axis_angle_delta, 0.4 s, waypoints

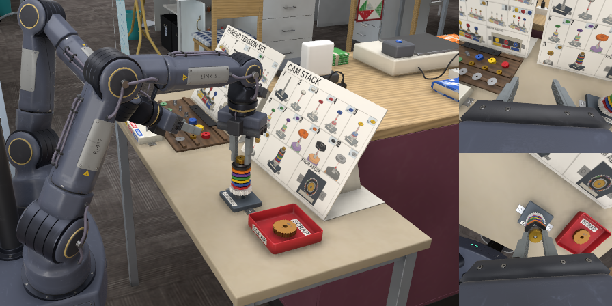R 520 -120 127, 0 0 -100, 62 -78 0, 25. L 461 95 131, 84 23 -50, 27 -96 0, 66. Base. Camera 24 -1162 723, 36 81 -45, 92 -40 1

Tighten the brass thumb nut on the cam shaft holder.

right position: 0.0 0.1 -0.1; rotation: -0.03 0.20 -0.98 0.5; gripper: 3.5
left position: 0.0 0.0 0.0
base: 0.0 0.0 0.0
